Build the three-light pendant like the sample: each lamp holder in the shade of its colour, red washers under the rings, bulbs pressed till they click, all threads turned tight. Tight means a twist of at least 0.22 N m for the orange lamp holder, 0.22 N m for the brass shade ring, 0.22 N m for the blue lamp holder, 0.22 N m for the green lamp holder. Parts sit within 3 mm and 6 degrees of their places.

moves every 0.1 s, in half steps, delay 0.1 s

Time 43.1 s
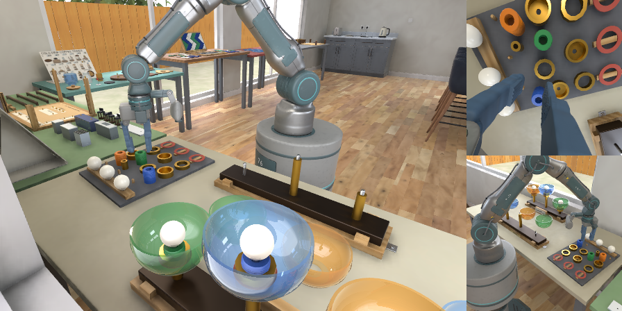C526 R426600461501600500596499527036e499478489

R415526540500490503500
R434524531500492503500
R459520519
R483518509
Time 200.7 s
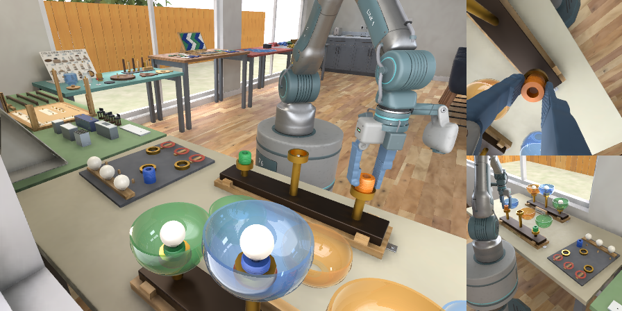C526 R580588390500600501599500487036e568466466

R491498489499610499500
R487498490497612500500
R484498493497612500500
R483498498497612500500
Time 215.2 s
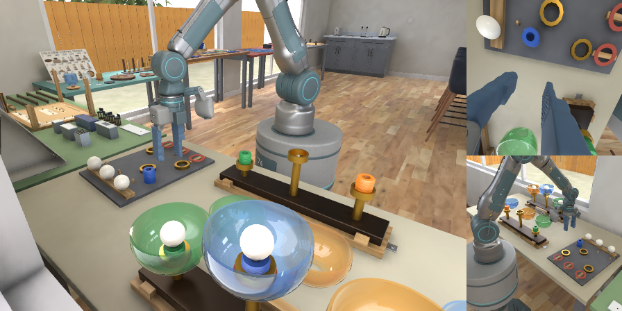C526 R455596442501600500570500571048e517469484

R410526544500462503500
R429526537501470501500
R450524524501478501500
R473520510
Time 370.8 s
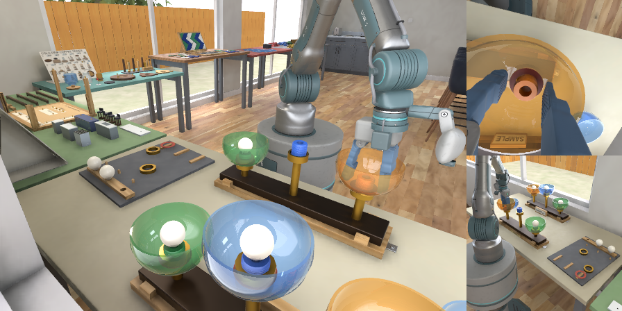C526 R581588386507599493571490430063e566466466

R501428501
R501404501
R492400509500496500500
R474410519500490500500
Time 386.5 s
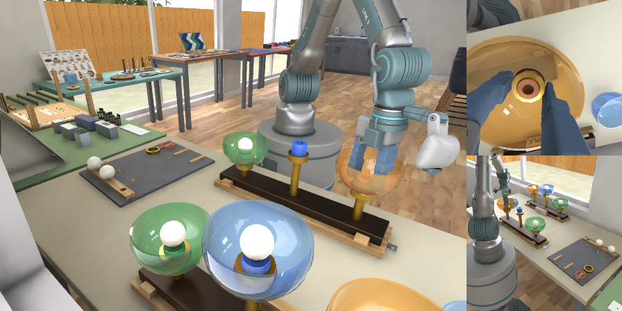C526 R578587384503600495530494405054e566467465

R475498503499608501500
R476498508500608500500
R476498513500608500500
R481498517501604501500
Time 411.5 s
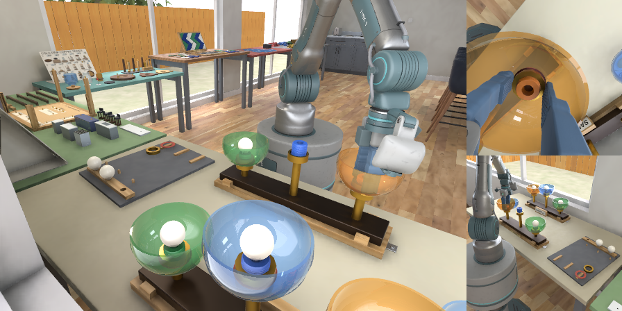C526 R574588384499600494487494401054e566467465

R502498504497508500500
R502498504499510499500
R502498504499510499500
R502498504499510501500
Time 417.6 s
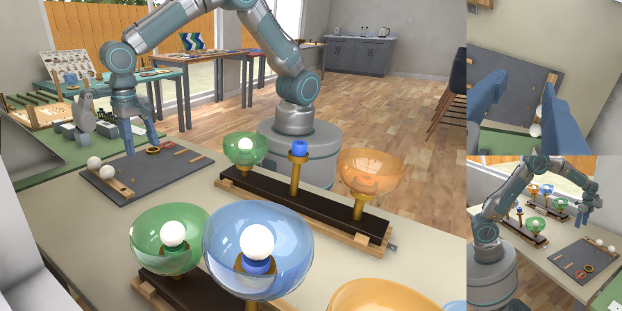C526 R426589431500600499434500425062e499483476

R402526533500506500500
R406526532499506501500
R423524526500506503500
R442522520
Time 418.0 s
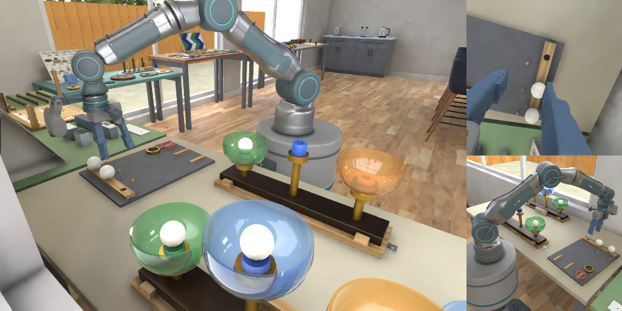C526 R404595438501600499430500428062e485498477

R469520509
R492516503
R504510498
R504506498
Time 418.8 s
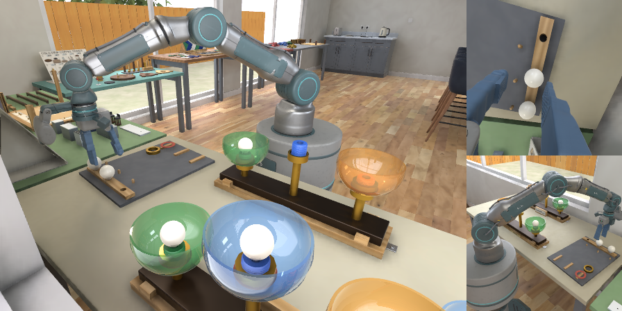C526 R396602440500600500429500429062e479506478

hold
hold
R504498498
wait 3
R501518501500500500492
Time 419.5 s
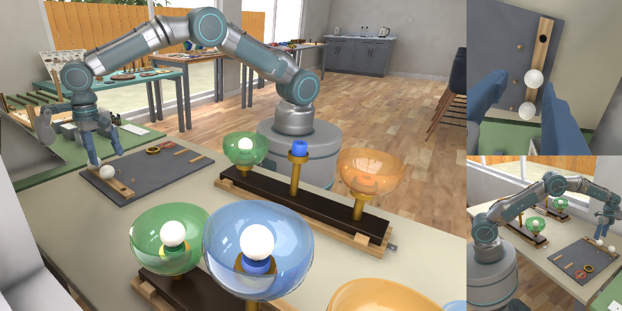C526 R396602440500600500429500429062e479506477

R501540501
R500552500
R500546500
R501536501
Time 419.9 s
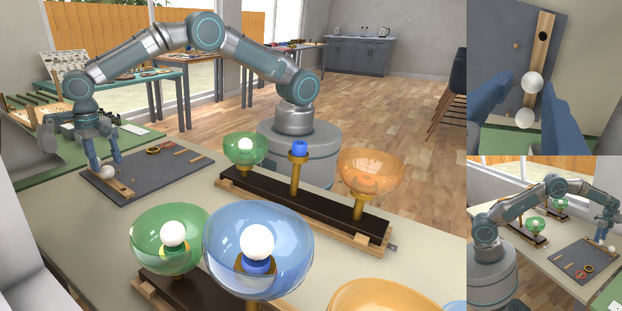C526 R396609440500600500429500429054e477509477

R503522503
R504512501
R503506500
hold
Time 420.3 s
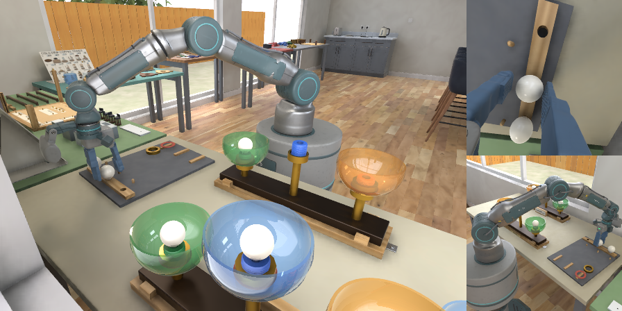C526 R396615440500600500429500429054e476512476

hold
hold
R504500504
R506504506
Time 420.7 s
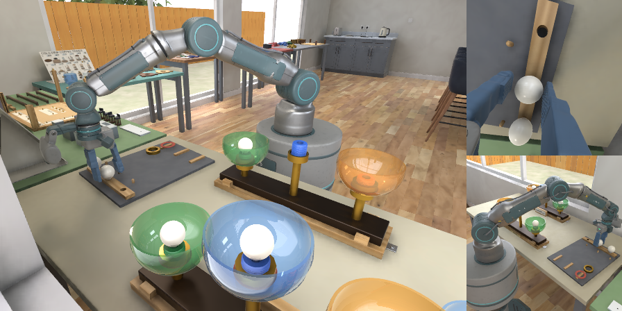C526 R396616440500600500429500429054e476512476

hold
R503498500
hold
hold
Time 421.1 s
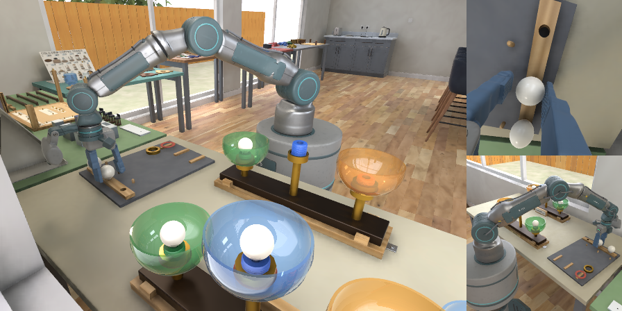C526 R396617441500600500429500429054e476512476

R501496501500500500477
hold
hold
R503498500
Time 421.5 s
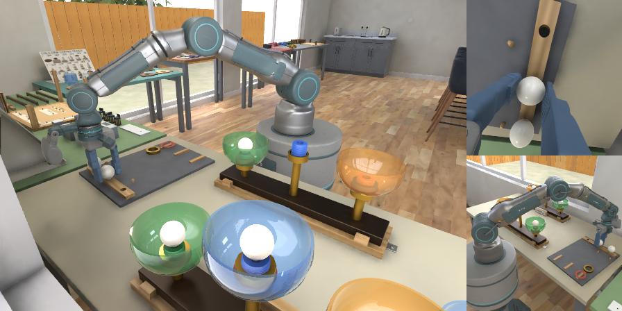C526 R396617441500600500429500429041e476512476

R503494500
R503478500
R506460500
R524450492
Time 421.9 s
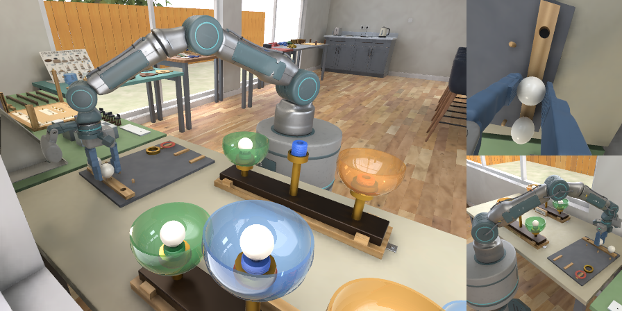C526 R396614441500600500429500429040e476511476

R548448485
R573450479
R591454474
R600460471
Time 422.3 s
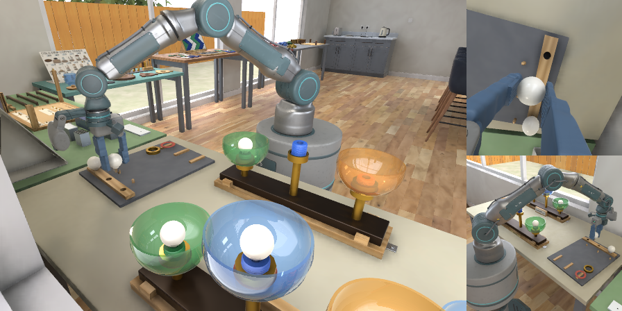C526 R408604437500600500429499429040e484499476

R601462470
R601464470
R601466470
R601468470
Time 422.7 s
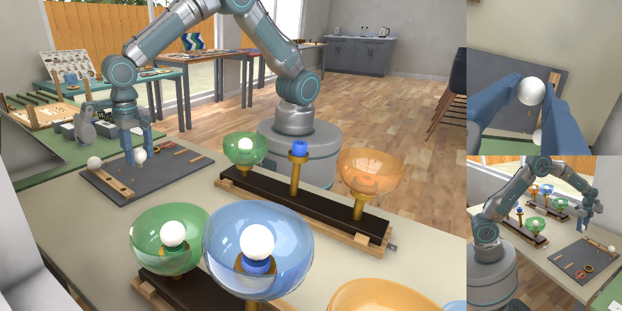C526 R430596430499600500429499429040e498484475

R603468471
R603468471
R603468468
R603468468
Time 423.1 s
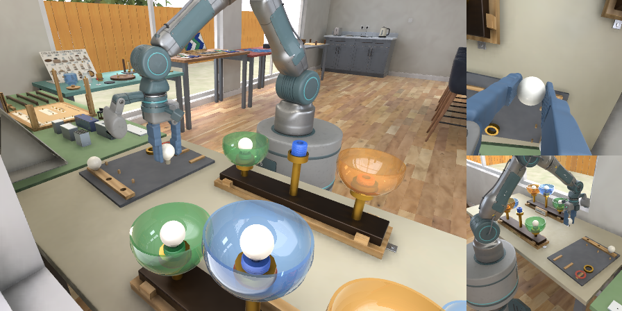C526 R452589424499600500429500429040e513474476

R601470470
R601470470
R601470470
R603470471
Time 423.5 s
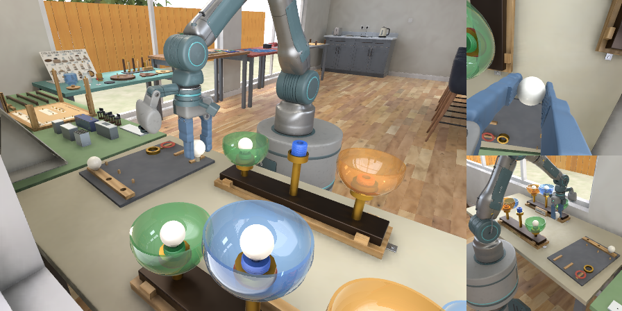C526 R474583417499600500429500429040e526467477

R603470471
R601472470
R601472470
R603472471
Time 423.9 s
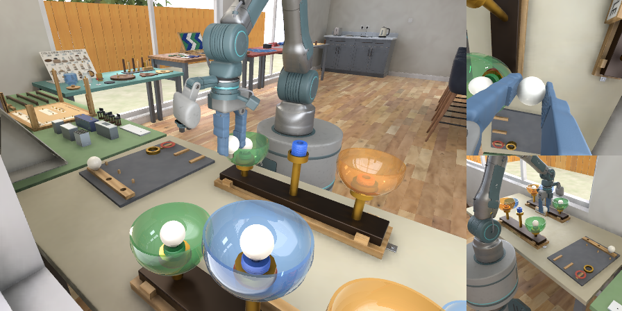C526 R496578410499600500429500429040e538463479

R604470470
R603472468
R601472470
R603474471
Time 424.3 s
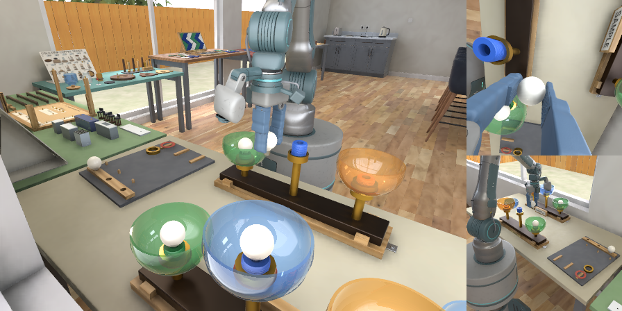C526 R519572403499600501429500429040e547460481

R604474470
R604474470
R603476468
R603478468
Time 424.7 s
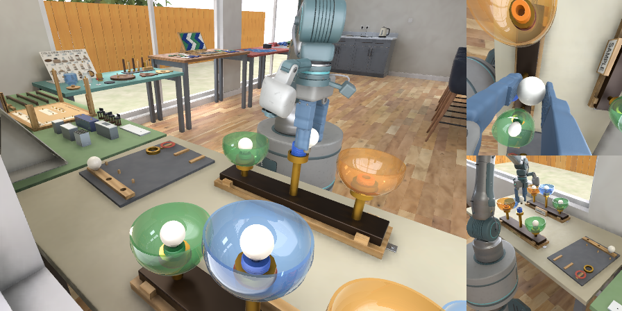C526 R541567397499600500429499429040e554460481

R605480468
R604484470
R597490471
R573506479
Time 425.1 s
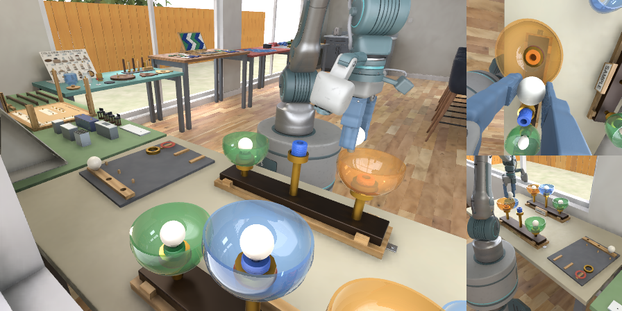C526 R563564390499600500429499429040e560461478

R545524488
R520542494
R504552498
R501542501499500499500
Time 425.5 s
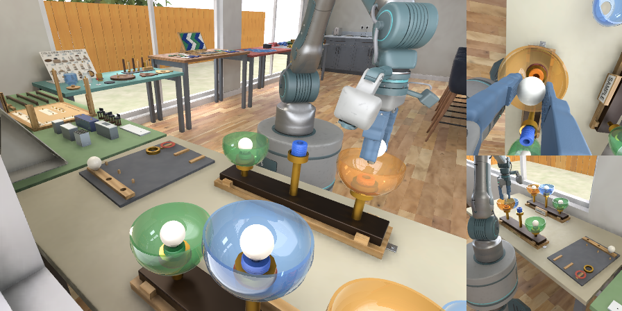C526 R572571387499600501429500429040e564463472

R500526503
R500512503
R500506503
hold
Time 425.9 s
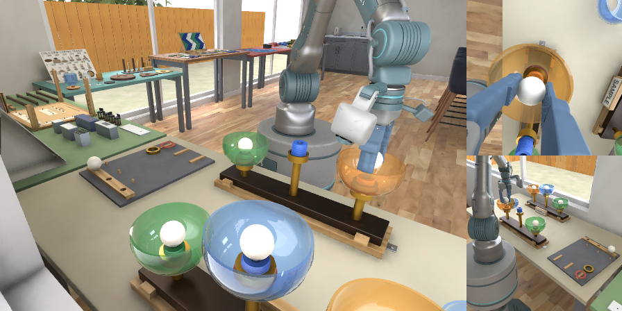C526 R572576387500600500429500429040e564464470

R500500503
hold
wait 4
R502496504
R500496506
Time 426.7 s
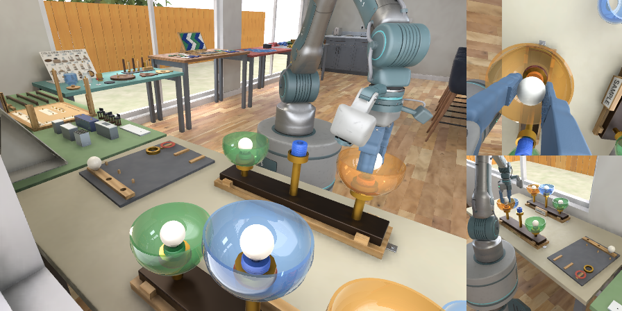C526 R572577387500600500429500429040e564464469

hold
R500498503
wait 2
R500500503
R500502503
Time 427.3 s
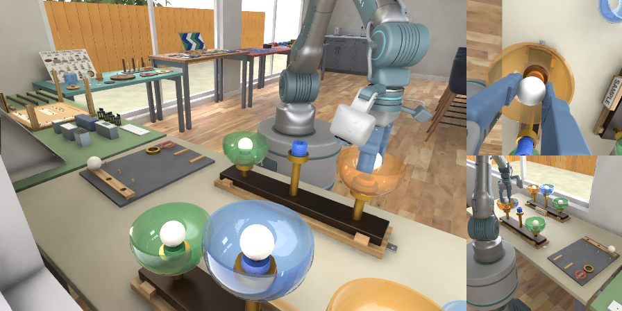C526 R571577387500600500429500429040e564464470

R500506503
R502508504
R502508504
R500508503
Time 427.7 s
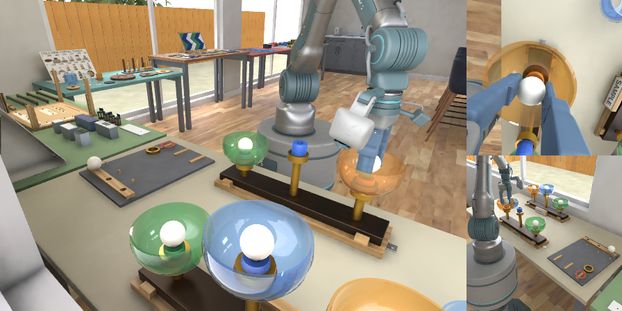C526 R571579388500600500429500429040e564465469

R501508501
R501508501
R500508503
R500508503
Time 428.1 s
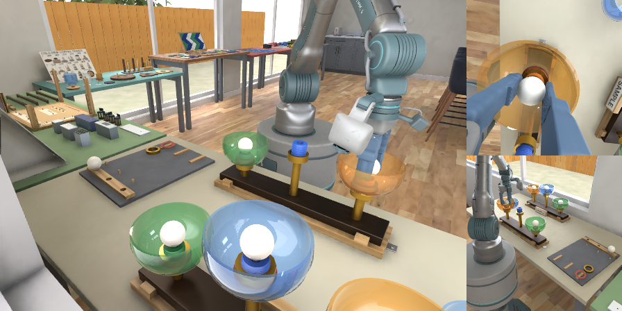C526 R572581387500600500429500429040e564465468

R500512503
R500518503
R500522503
R500526503
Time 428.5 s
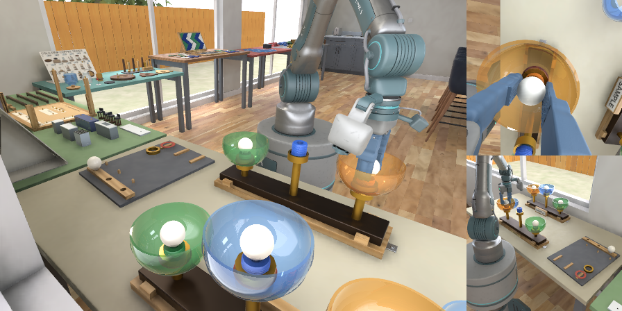C526 R571581387501600500429501429040e564466467

R500530503
R500498500500500500500
R501498501
R501498501499500501500
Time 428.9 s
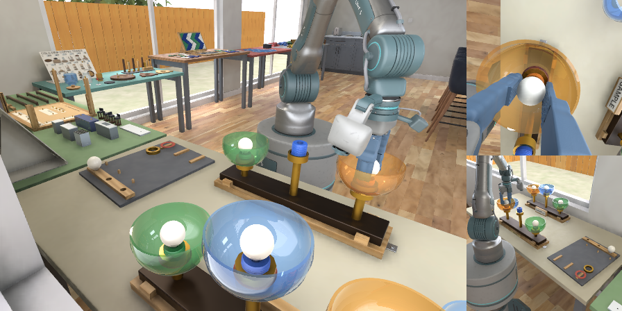C526 R572581387501600500429501429040e564466467

hold
hold
hold
R500496503
R500492503
hold
hold
R500496503
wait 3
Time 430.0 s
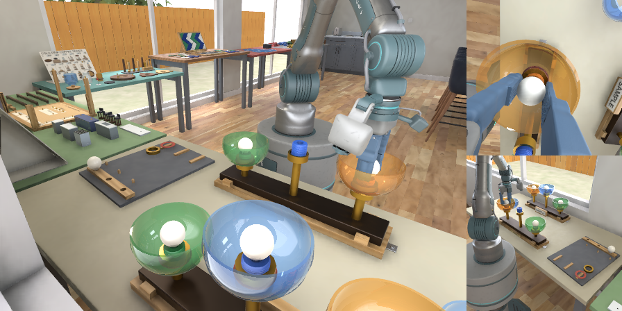C526 R572581387500600500429500429040e564465468

hold
hold
hold
hold
R500498503500500500513
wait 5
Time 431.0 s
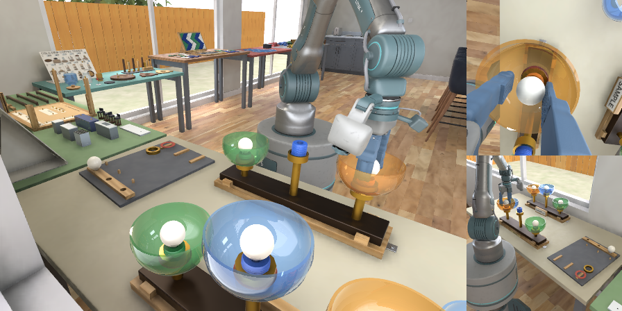C526 R571581387500600500429500429053e564465468

R503492503
R500468503
R501440501
R500416500499498501500
R504412493499494501500
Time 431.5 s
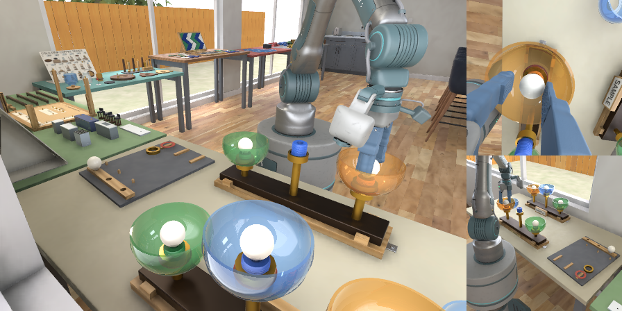C526 R571575387500600500429500429053e564464470

R511430471500486500500
R519460446500480500500
R527494423501472501500
R532518412501466501500
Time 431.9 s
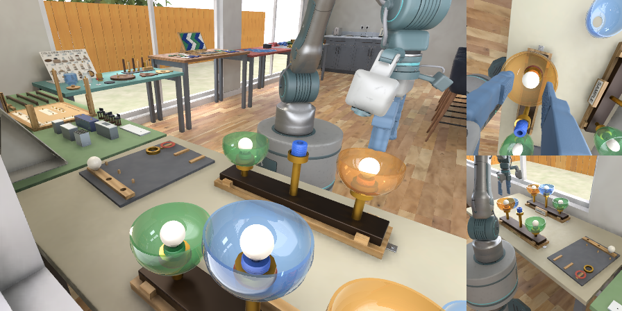C526 R573561381500600500436500423053e564464470

R531532413500464500500
R527536420499464499500
R527538426499464499500
R527540426497464500500
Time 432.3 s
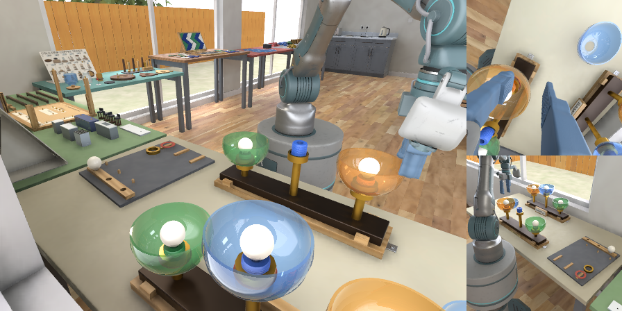C526 R580567362500600501459501409053e568475452

R527542426497464500500
R527544429497464500500
R525550430499464499500
R524556429499466499500
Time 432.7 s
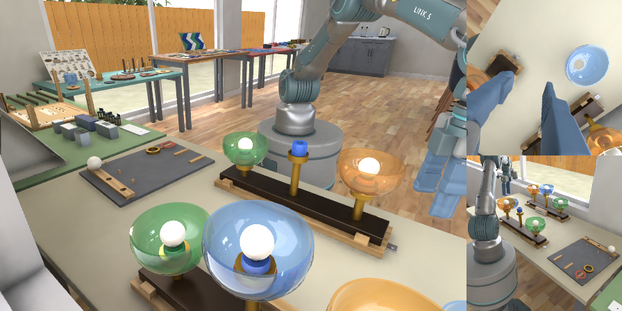C526 R585576345500600501485501401053e572490437

R523568433497468500500
R520576444497470500500
R513568466497476500500
R507556484499486499500
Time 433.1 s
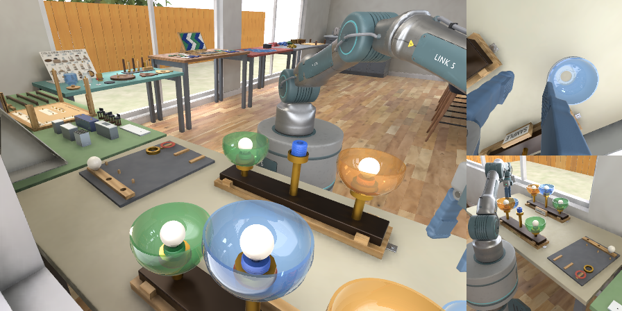C526 R590591331500600501510501401053e575512423

R503534497499494499500
R501520501
R502510504
R502506504
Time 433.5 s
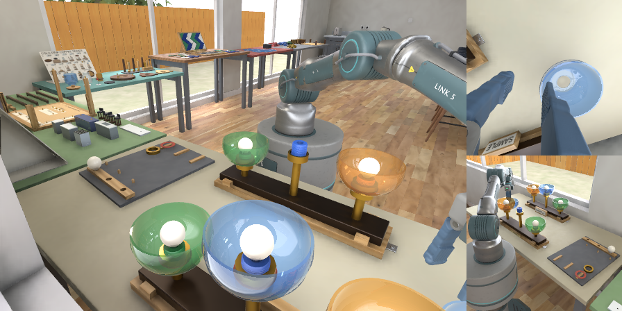C526 R591600328500600501517501401053e576519421

hold
R500498503
hold
hold
R500500503499500501472
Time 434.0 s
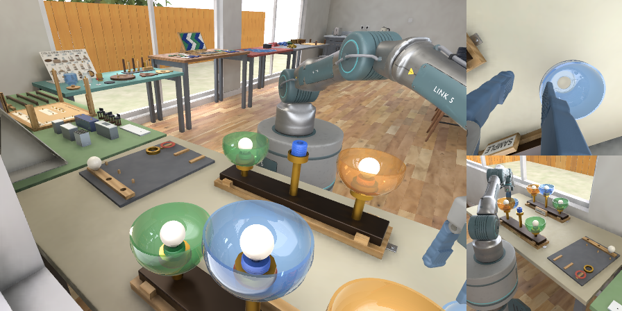C526 R591602328500600500517500401053e576519420

R497516500
R496532499
R496540499
R499540501
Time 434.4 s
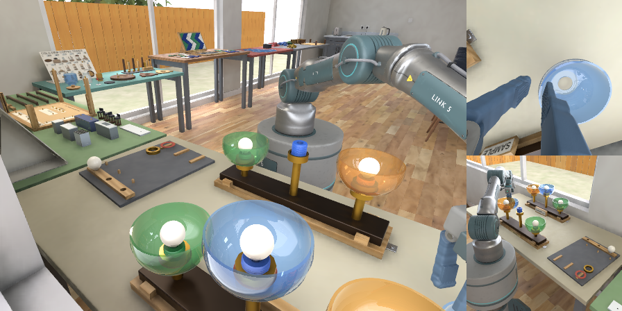C526 R590607327500600500517500401025e576521420

R500528506
R500516508
R499506507
R500504506
